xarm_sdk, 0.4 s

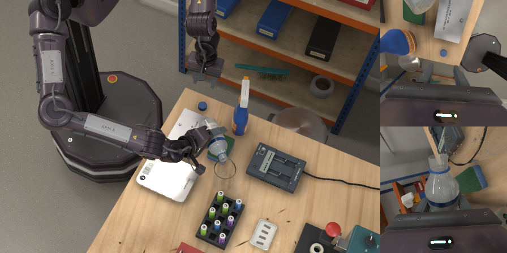R 613 -199 112, 42 78 -47, -30 -36 -88, 58. L 494 -50 155, 0 0 -100, -99 -15 0, 50. Camera 894 -1031 1643, -21 46 -86, 90 44 1
right.set_servo_cartesian([613.2, -198.6, 112.2, -117.8, 4.6, -30.8])
right.set_gripper_position(449)
left.set_servo_cartesian([493.8, -50.5, 154.9, 179.7, -0.2, -81.1])
left.set_gripper_position(389)

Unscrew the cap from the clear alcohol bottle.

right.set_servo_cartesian([613.1, -199.3, 115.9, -117.2, 7.2, -30.6])
right.set_gripper_position(411)
left.set_servo_cartesian([493.5, -50.7, 154.8, 179.7, -0.2, -81.1])
